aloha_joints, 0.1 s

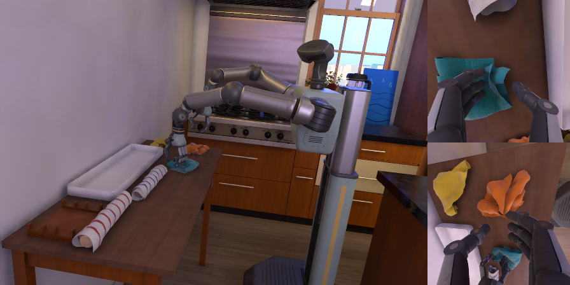R joints 117 35 -115 93 -72 10 -34, 631 -221 152, 23 1 -97, -97 0 -23, 31, tips 0 -25 145, 23 23 146, 0 23 147, -23 23 146. L joints 102 -4 -130 49 -62 30 -53, 693 43 33, 9 0 -100, 92 -38 8, 48, tips 0 34 145, 23 -32 147, 0 -32 147, -23 -32 147. Torso joints 684. Base. Camera 326 1467 545, 12 -96 -27, -99 -14 8
[1.780, -0.073, -2.263, 0.859, -1.078, 0.532, -0.933, 0.38, 0.000, 0.034, 0.145, 0.023, -0.032, 0.147, 0.000, -0.032, 0.147, -0.023, -0.032, 0.147, 2.043, 0.615, -2.003, 1.617, -1.262, 0.181, -0.587, 0.24, 0.000, -0.025, 0.145, 0.023, 0.023, 0.146, 0.000, 0.023, 0.147, -0.023, 0.023, 0.146, 0.684, 0.000, 0.000, 0.000]

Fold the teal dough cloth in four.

[1.778, -0.073, -2.255, 0.858, -1.056, 0.497, -0.923, 0.39, 0.000, 0.035, 0.145, 0.023, -0.032, 0.147, 0.000, -0.033, 0.146, -0.023, -0.032, 0.147, 2.043, 0.615, -2.003, 1.617, -1.262, 0.181, -0.587, 0.24, 0.000, -0.025, 0.145, 0.023, 0.023, 0.146, 0.000, 0.023, 0.146, -0.023, 0.024, 0.146, 0.684, 0.000, 0.000, 0.000]
